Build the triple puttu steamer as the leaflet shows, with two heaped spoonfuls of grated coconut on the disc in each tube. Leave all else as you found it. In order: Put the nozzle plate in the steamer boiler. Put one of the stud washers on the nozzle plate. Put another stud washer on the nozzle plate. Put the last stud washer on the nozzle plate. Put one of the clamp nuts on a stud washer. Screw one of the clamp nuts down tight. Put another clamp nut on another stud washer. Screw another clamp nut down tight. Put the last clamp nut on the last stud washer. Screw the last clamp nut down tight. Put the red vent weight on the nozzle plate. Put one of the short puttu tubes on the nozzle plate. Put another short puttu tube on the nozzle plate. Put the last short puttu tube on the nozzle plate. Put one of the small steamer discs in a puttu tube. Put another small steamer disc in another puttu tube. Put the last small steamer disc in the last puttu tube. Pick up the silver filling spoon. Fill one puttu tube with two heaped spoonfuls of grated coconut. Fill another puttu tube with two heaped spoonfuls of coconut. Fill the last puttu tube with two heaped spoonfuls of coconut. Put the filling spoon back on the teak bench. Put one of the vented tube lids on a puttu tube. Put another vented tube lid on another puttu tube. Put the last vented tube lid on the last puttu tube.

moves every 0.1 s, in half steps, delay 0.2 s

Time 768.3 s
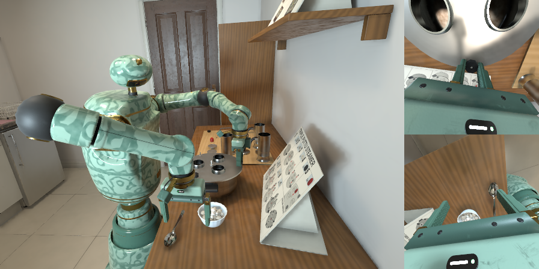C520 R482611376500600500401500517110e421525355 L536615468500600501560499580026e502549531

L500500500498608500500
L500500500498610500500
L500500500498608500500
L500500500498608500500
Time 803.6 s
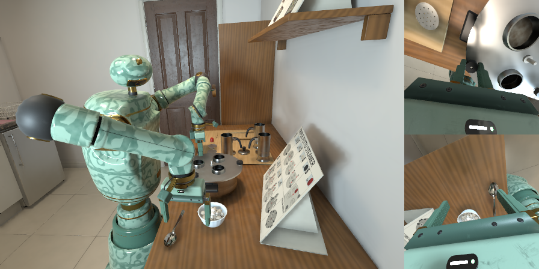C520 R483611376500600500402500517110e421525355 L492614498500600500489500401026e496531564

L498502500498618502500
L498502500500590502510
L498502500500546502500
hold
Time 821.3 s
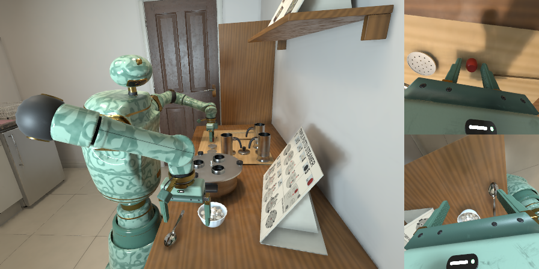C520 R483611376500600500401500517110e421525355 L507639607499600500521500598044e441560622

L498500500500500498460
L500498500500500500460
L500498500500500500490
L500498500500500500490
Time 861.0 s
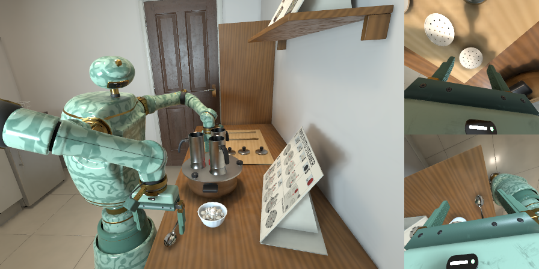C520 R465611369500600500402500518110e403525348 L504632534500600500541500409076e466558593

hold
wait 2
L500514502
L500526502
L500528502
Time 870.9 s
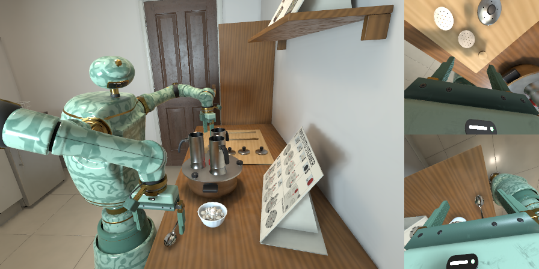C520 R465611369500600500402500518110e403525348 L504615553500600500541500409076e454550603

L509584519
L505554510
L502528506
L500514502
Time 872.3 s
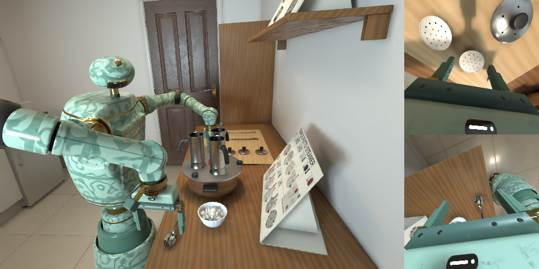C520 R465611369500600500402500518110e403525348 L506637557500600500541500409076e455560602

L500508500
hold
hold
L498498500498500500460
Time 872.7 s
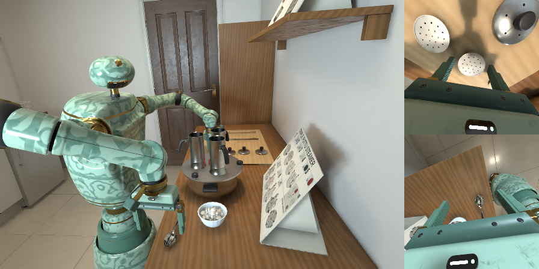C520 R465611369500600500402500518110e403525348 L507639557500600501541500409076e456560602

L498498500498500500460
L500500500500500500460
L500500500500500500490
L500500500500500500490
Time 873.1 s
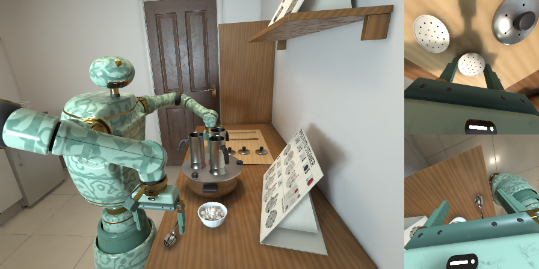C520 R465611369500600500402500518110e403525348 L506639557500600500541500409058e456560602

L498500500500500500490
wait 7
L500502502
hold
hold
L500486500
L498466500
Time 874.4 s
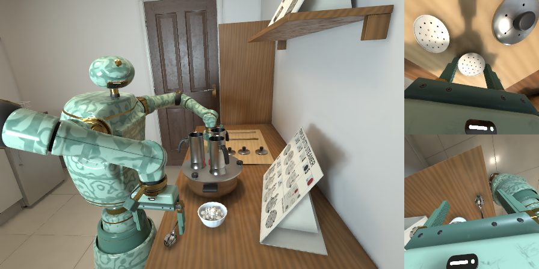C520 R465611369500600500402500518110e403525348 L506638557500600500541500409058e456560602

L499436492
L496412480e500460498
L495394461
L492386447
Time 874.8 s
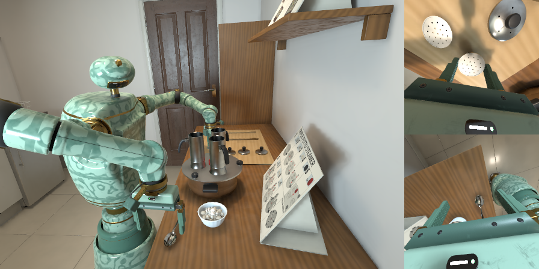C520 R465611369500600500402500518110e403525348 L506626555500600500541499409058e455555603

L488386429
L486394419
L483404408
L482410402
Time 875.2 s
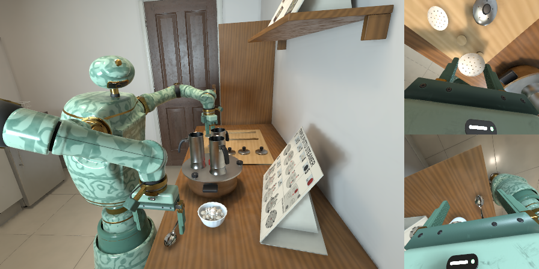C520 R465611369500600500402500518110e403525348 L504603541500600500541500409058e460545597

L482416396
L480422392500500500500
L481430388
L479436386
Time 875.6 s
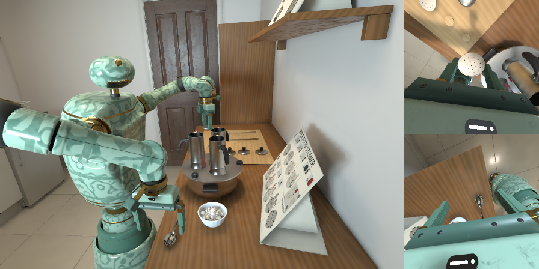C520 R465611369500600500402500518110e403525348 L500583516500600501541500409058e469534583

L477442382
L477450380
L478464378
L481480384
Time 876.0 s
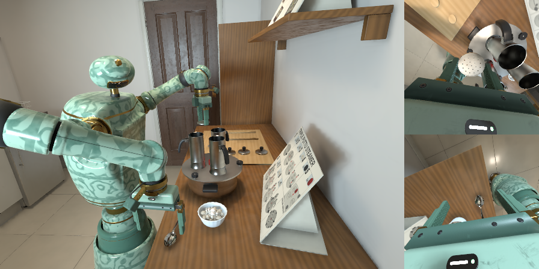C520 R465611369500600500402500518110e404525348 L496572494500600501541501409058e476526562

L485500415
L492518451
L498518480
L499512492
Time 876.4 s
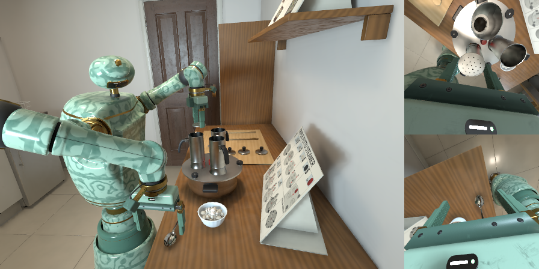C520 R465611369500600500402500518110e403525348 L493571475500600501541500409058e479524545

L498504496
hold
hold
hold
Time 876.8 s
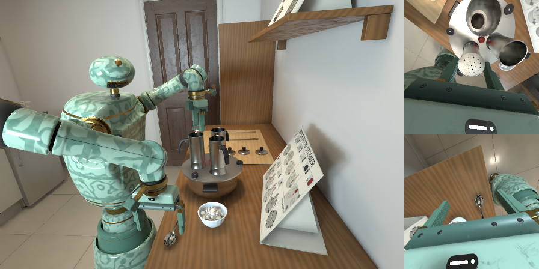C520 R465611369500600500402500518110e403525348 L493573474500600500541500409058e480525544

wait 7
L492506495
L485512491
L483516491
L485516493
L490514495
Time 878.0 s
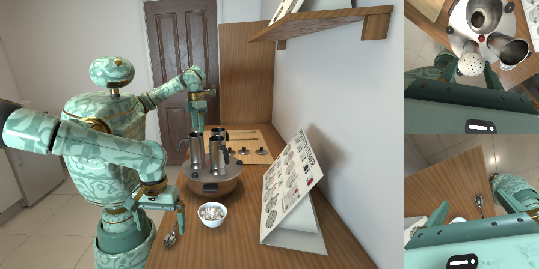C520 R465611369500600500402500518110e403525348 L491575472500600500541500409058e480526543

L496512498
L498508500
hold
hold
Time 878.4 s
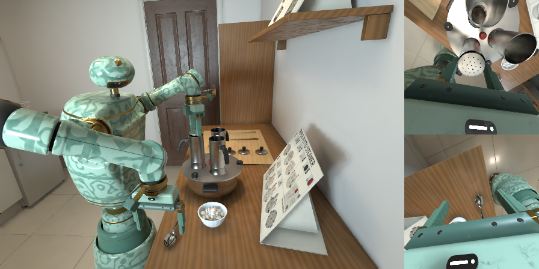C520 R465611369500600500402500518110e403525348 L489578471500600500541500409058e481528543

hold
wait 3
L500500502500500500512
hold
hold
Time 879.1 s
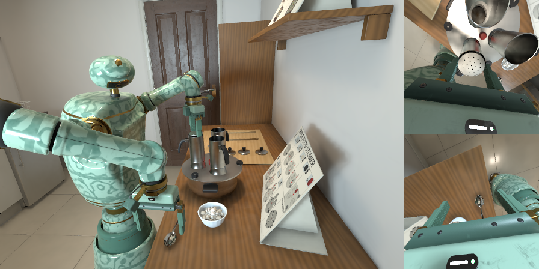C520 R465611369500600500402500518110e403525348 L490578472500600500541500409063e481528543

hold
L504492502
L514478505
L519470510
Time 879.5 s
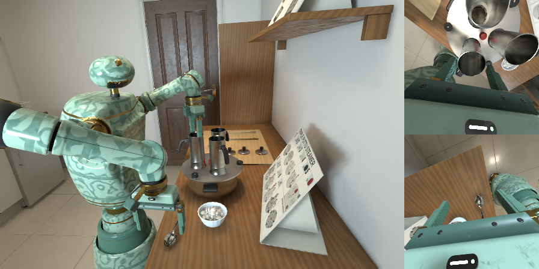C520 R465611369500600500402500518110e403525348 L490578472500600500541500409070e481528543

L519470510
L513480507
L506490502
hold
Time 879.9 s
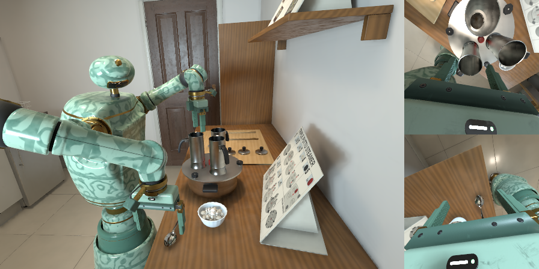C520 R465611369500600500402500518110e403525348 L494572474500600500541500409070e479525544

hold
L502486520
L506476545500500500506
L510484579
L514504605
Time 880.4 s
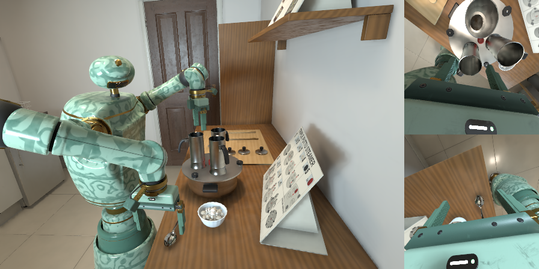C520 R465611369500600500402500518110e403525348 L495569478500600500541500409076e478523548

L515522618
L516532622
L514540622
L515546620
